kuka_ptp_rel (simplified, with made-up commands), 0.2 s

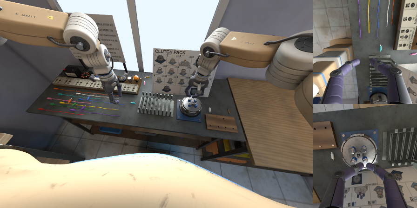R joints 94 2 -113 56 -72 16 63, 480 -142 942, 0 1 -100, 12 99 1, 5, tips 0 -11 145, 0 11 146. L joints 109 33 -115 110 -71 9 -15, 373 249 992, 0 0 -100, 100 0 0, 23, tips 0 20 146, 0 -20 147. Torso joints 576. Base. Head 8 57. Camera 88 11 1432, 53 8 -84, 14 -99 0

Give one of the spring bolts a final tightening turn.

R: PTP_REL {A1 2.96, A2 3.11, A3 -0.94, A4 10.41, A5 1.89, A6 -0.69, A7 -2.49}
R: GRIP(14.0)
R: SET_thumb({thumb_x 0.0, thumb_y -1.7, thumb_z 0.5})
L: PTP_REL {A1 0.31, A2 0.01, A3 0.12, A4 0.05, A5 -0.19, A6 0.32, A7 0.04}
SET_torso({t1 -2.3})
